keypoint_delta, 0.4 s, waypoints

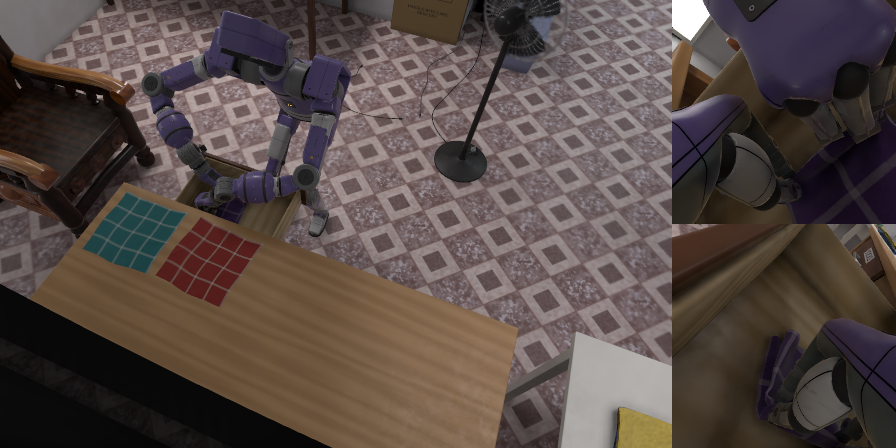R -441 1494 1030, -7 98 -16, 92 0 -38, 0, tips 14 38 125, 17 52 126, 6 45 63, -10 43 56. L -475 1493 947, -6 98 -16, 92 -1 -38, 0, tips 16 -36 125, 18 -51 125, 7 -45 63, -10 -43 56. Base. Camera 2184, 1 86 52, 100 -1 0

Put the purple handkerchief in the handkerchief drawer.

R497505499501501500501501500t502517494i503483493m500500500r500500500 L498506500498500500498500500t500480493i501517493m500500500r500501501 B500500500
